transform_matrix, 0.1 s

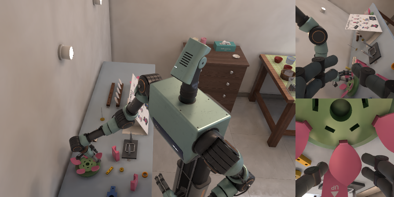R 313 -440 864, -49 -5 -87, 5 -100 4, 50, tips 0 -34 145, 12 33 147, -12 33 146. L 140 13 1097, -15 -99 -8, -46 14 -88, 20, tips 0 19 145, 12 -18 147, -12 -18 146. Base. Camera 600 551 2192, -42 -64 -64, -86 51 5
right matrix: 0.870 0.046 -0.491 0.313 0.022 -0.998 -0.055 -0.440 -0.493 0.037 -0.869 0.864; gripper: 0.050; thumb: 0.000 -0.034 0.145; index: 0.012 0.033 0.147; middle: -0.012 0.033 0.146
left matrix: -0.878 -0.455 -0.148 0.140 0.094 0.139 -0.986 0.013 0.470 -0.879 -0.079 1.097; gripper: 0.020; thumb: 0.000 0.019 0.145; index: 0.012 -0.018 0.147; middle: -0.012 -0.018 0.146
base: 0.000 0.000 0.000

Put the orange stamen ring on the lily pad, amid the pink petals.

right matrix: 0.870 0.046 -0.491 0.316 0.022 -0.998 -0.054 -0.439 -0.492 0.037 -0.870 0.871
left matrix: -0.878 -0.455 -0.148 0.140 0.093 0.140 -0.986 0.013 0.469 -0.879 -0.080 1.097; thumb: 0.000 0.018 0.145
